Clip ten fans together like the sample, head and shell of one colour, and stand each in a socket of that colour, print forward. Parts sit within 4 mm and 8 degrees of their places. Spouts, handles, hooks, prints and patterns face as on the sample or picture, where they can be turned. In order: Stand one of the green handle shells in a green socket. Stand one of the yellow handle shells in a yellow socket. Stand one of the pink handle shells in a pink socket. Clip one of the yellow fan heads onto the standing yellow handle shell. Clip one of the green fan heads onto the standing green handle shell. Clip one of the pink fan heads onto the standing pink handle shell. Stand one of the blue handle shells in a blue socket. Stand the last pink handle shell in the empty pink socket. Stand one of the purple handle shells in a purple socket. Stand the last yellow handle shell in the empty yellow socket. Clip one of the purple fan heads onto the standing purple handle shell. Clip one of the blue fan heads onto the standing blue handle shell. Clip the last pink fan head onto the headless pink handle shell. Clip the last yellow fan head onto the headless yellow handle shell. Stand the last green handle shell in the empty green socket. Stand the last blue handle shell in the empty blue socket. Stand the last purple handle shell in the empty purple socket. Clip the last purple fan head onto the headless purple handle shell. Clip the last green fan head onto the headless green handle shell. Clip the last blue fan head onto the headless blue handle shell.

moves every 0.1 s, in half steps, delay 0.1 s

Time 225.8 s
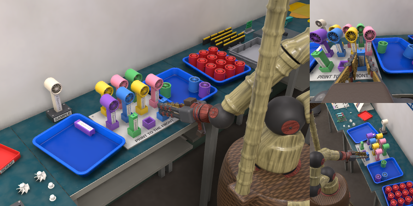C536 R509699519439538570575500566025e624598470

hold
hold
hold
hold
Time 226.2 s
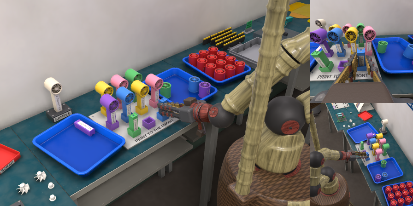C536 R509699519440538570575500566027e624598470

R501496499
hold
hold
hold
R513478487
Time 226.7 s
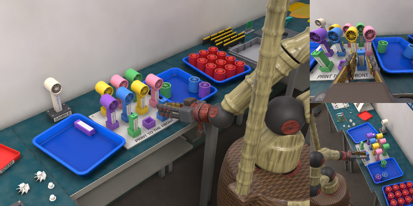C536 R509699519440539570575500566035e624598470

R521456476499500499500
R524422473494500494500
R517396480489500489495
R494382489482498484500
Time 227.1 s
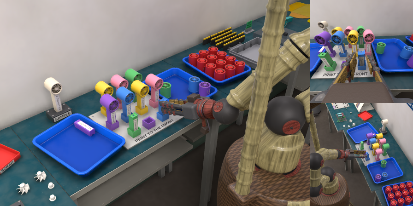C536 R512692516440541569575499566035e632594472

R470388493479498482500
R441416494479498482500
R418448491480498480500
R407476491480496480500
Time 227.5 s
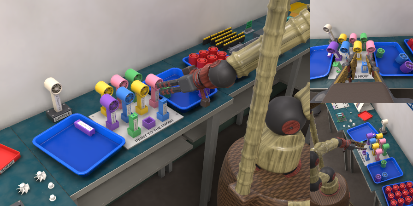C536 R505670513446559560574499567030e631577470

R407490491479496482500
R408498492477496483500
R407500491477494483500
R402502490476494481500
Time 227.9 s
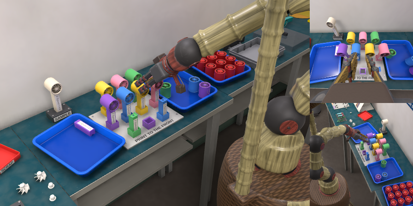C536 R487668512454573550573499569030e612570470

R401502488476494479500
R398502488475494477500
R397502487473494479500
R395504488472494480500
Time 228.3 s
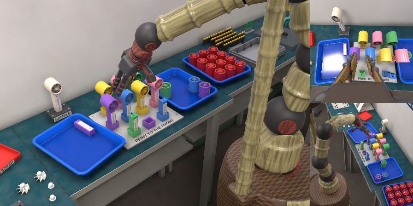C536 R466670509465587534570500571030e586567473

R395508488473494481500
R395520488475494480500
R398538488475494480500
R417570490476494481500
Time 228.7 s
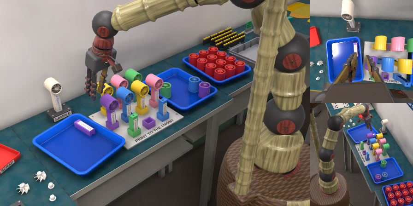C536 R444672507479597515568503574030e557573478

R439596493477496483500
R469604494482498487500
R489596497486498491500
R504570499490498496500
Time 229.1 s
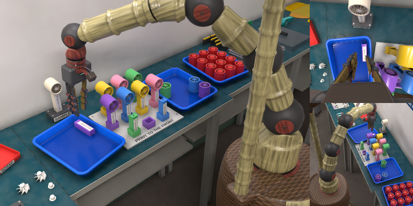C536 R429691505493600499566506575030e533588485

R506542500
R503516500499500501500
hold
hold
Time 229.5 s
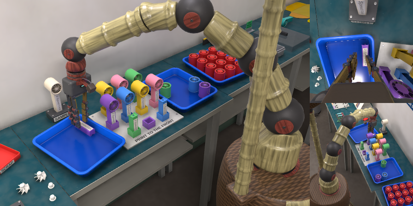C536 R429702505495600494566508575030e529593487

hold
hold
R504496499
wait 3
R504506499
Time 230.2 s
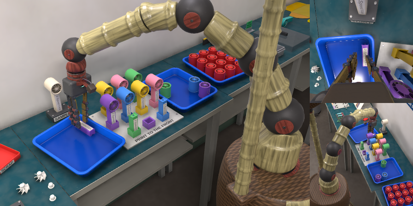C536 R429702505495600494566508575030e529593487

R504514499501502499500
R504518499
R500512497
R494506489
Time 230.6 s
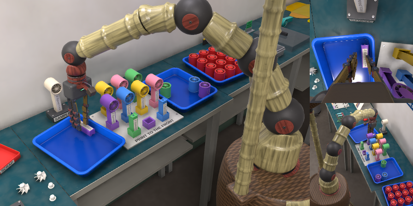C536 R429705505496600495566507575030e527594487

R489500483
R490500484
R496498490
R501490496
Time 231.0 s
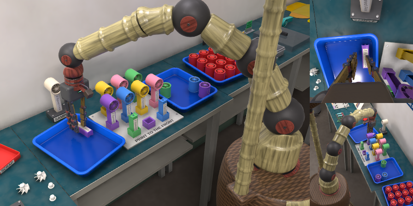C536 R427705503496600495566506575030e526595486

R501480499496500499500
R500474508490500484500
R497476520483498472500
R496486527480498463500
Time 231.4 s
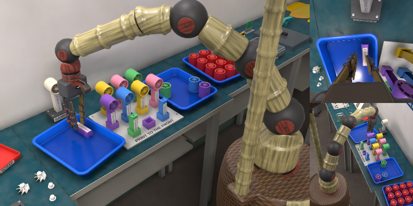C536 R427701504506599489566504575030e521600489

R497494525480498463500
R501496516486498474500
hold
hold
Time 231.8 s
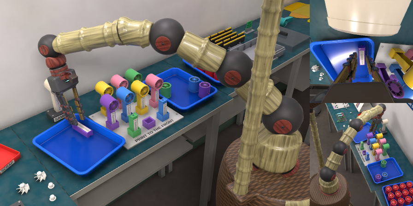C536 R425701508524595479566500575030e510613495

hold
hold
hold
hold
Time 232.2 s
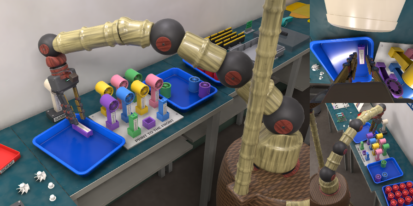C536 R426701508524595480566500575030e510614495

R503504500
R503512503500502500500
R503524503
R501530501
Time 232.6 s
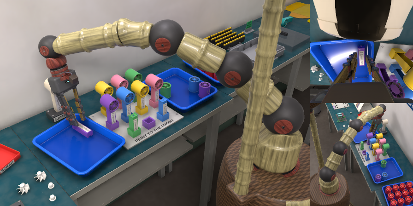C536 R426704509524595479567500575030e509615496

R504528499
R504520499
R504508499
hold
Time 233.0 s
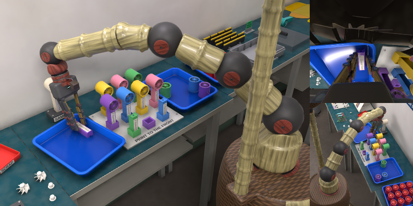C536 R426709509524595479567500575030e509617496

hold
R501496499499500501491
hold
hold
hold
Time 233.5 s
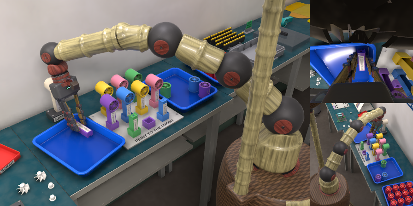C536 R426709508524595479567500575030e509617496

hold
hold
hold
hold
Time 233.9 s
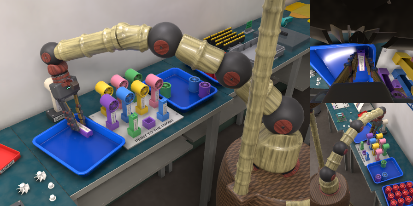C536 R426709508523595479567500575025e509617496

R504496499501500501495
hold
hold
hold
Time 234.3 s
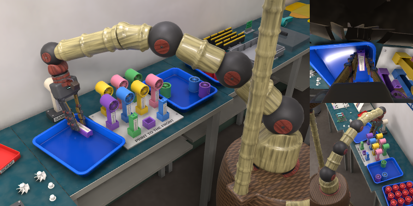C536 R426709508523595479567500575025e509616496

hold
R503472500500500500500
R501442499
R496406496
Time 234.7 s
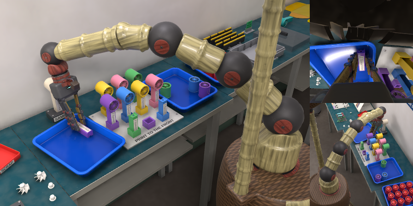C536 R426708508524595479567500575025e509616496

R493386490503500500500
R492372486510500501500
R499374482517498503500e503474472
R526396483524498507500e534432461
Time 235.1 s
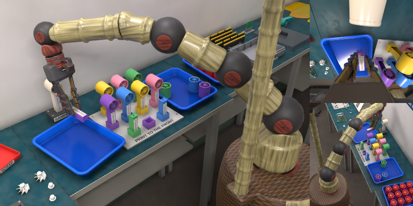C536 R423683507522596483567498575025e512609492

R557422486530498510500e568402455
R579452492531498511500e589400454
R582466495532498513500e595410454
R583480496537498514500e596418455
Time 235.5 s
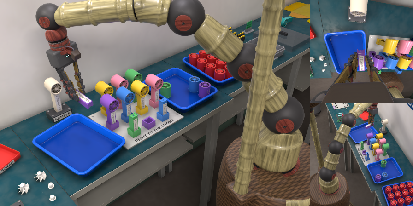C536 R435669504515599504566487574025e531586482

R586486496538498516500
R591486495539500520500
R592486496537500523500
R591484495537498526500
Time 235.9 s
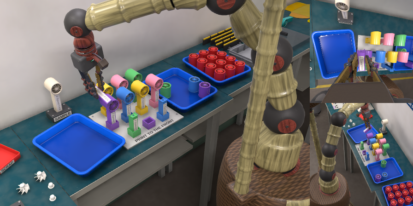C536 R450667504504596527567477570025e550574475

R591486495537498526500
R588488495535500527500
R588488495532500530500
R586488496528498531500
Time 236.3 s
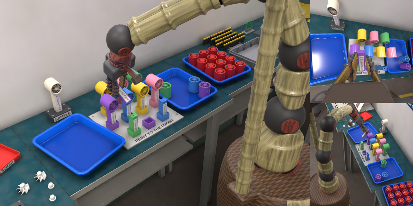C536 R468665503485584551572473565025e576565470

R586490496527496533500
R585500498527496533500
R583516499525498534500
R571544506524496538500
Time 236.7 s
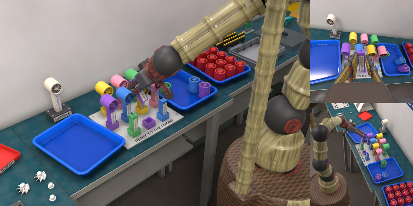C536 R486664503465566566576478562025e600565470

R552574513522494543500
R525592517517492543500
R501594516513492538500
R491578511507494527500e417540481
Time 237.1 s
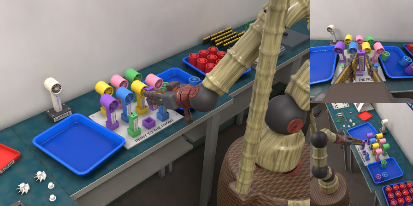C536 R497678505446542573578491562025e603571471

R493554507503494517500
R497526506
R503506503500500503500
hold
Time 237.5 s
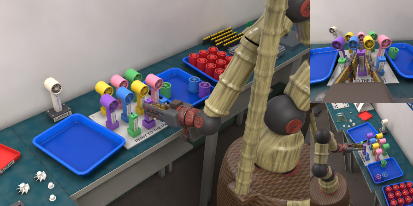C536 R495691507438532572576499565025e591578468

hold
hold
hold
hold
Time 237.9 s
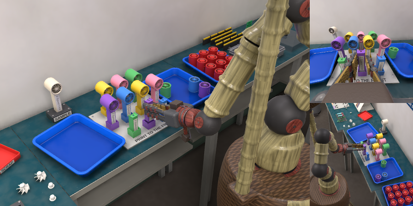C536 R495691507439532572576500565025e590578468

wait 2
R503504500
R503510503
R501516501499498501500
R503518500
R504522499
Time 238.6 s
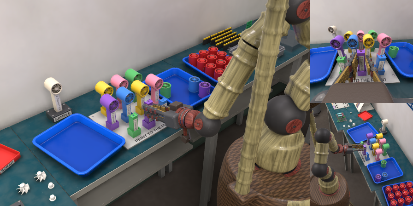C536 R495693508438532572576500565025e588580468

R503524497
R501520499
R503512500
R503502500500500500500
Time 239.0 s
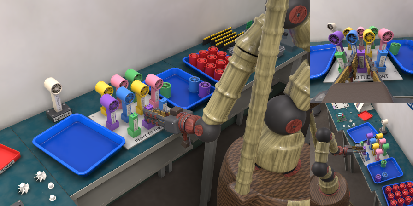C536 R495698508438532572576500565025e584582467

hold
hold
R503498500500500500510
hold
hold
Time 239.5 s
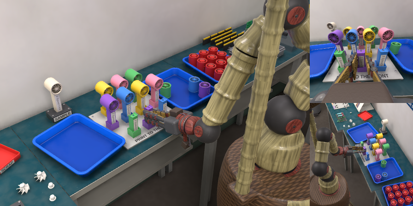C536 R495699508438532572576500566025e583583467

hold
hold
hold
hold
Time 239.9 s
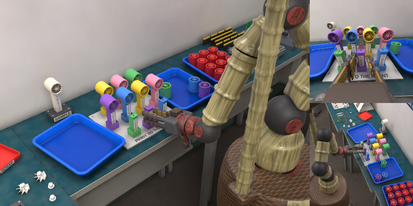C536 R496699508438532572576500566035e583583467

hold
R514480486
R523458475497502497500
R526422475489510489500
R528402489477516477519
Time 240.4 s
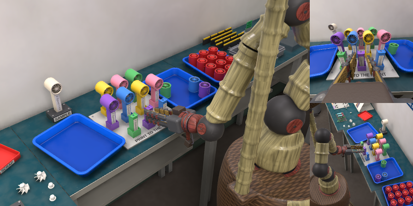C536 R498694505439534572576500565035e588580467

R542412526468518467500
R560440561461520463500
R569472578459520462500
R569496578458516463500
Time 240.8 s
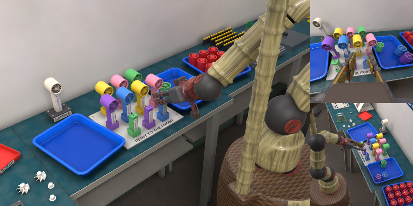C536 R508679512459562567583495555042e613569472

R565510577459514464500
R563514575459512467500
R562514571458508469500
R563512570459506470500
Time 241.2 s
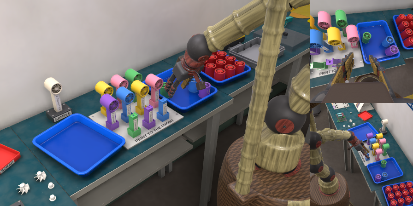C536 R521682527483587547586490550054e616564466

R565514574456504470500
R569516578452502471500
R574518587448498473500
R582520591446494474500
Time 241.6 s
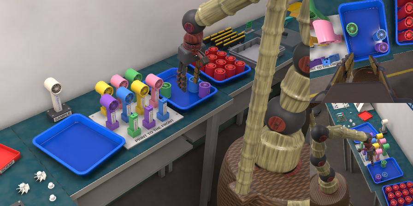C536 R533685543502599515584490553054e601561471

R580520590449492480500
R573522580456492484500
R555522558470494490500
R535522533486496494500
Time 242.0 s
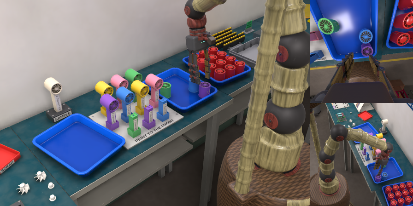C536 R549690562514597478580501559054e584566500

R518514513496498496500
R508504503
hold
hold
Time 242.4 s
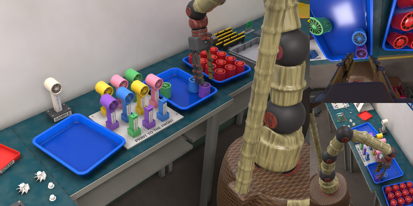C536 R551692563516596476580501560054e583567503

hold
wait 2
R504506499
R504518499501500499500
R504530499
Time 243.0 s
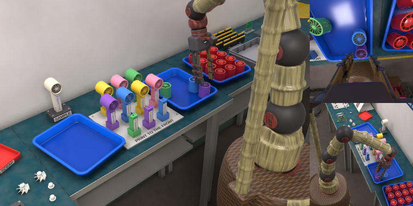C536 R551693563516596477580501560054e583567503

R501538499
R501536499
R504528499
R504512499
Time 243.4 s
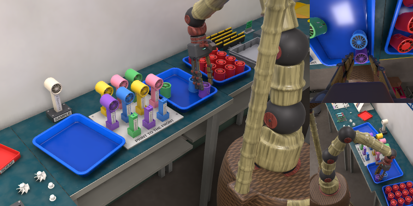C536 R551701563517596477580500560054e580569507

hold
hold
R500496500501502501487
hold
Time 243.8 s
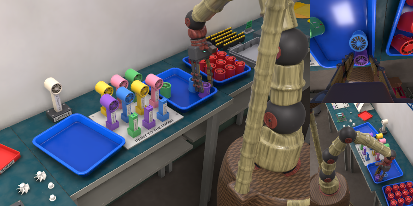C536 R551702563517596477580500560054e580570508

R503498500
hold
hold
hold
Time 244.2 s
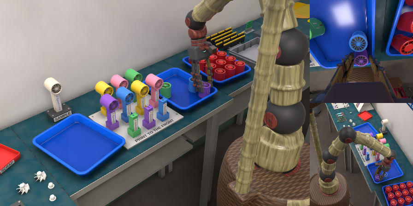C536 R551703563517596477580500559052e580570508

hold
hold
hold
R501496499500498500490
